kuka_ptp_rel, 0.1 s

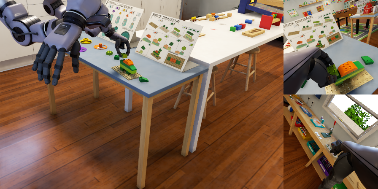R joints 40 -4 75 -51 -107 67, 575 -363 346, -3 -14 -99, 9 -99 14, 96, tips 15 -12 123, 26 105 124, 5 106 125, -16 106 122, -40 102 103. L joints -29 22 110 -15 -54 89, 340 429 100, 27 -15 -95, -49 -87 0, 26, tips 15 -26 124, 22 -67 125, 5 -67 125, -12 -41 57, -27 -39 53. Torso joints 621. Base. Camera 1041 -899 677, -34 80 -49, 90 42 6

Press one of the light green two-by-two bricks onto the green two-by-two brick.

R: PTP_REL {A1 0.06, A2 0.02, A3 -0.07, A4 0.02, A5 0.02, A6 0.02}
L: PTP_REL {A1 0.17, A2 -0.30, A3 -0.40, A4 -0.21, A5 0.29, A6 -0.08}
L: GRIP(11.0)
L: SET_little({little_x -0.2, little_y -0.8, little_z -1.6})
